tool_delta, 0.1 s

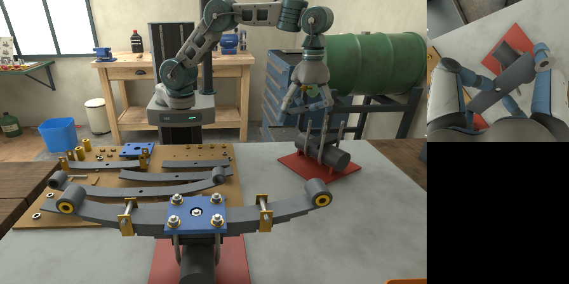R 282 304 765, 1 100 -5, 45 -5 -89, 30, tips 0 -24 127, 99 0 155, 0 24 128, -97 0 156. Base. Camera 487, -1 46 89, 100 2 0

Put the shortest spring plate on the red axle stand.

R528529497498500497485t500509493i498500501m500484484r500500500 B500500500
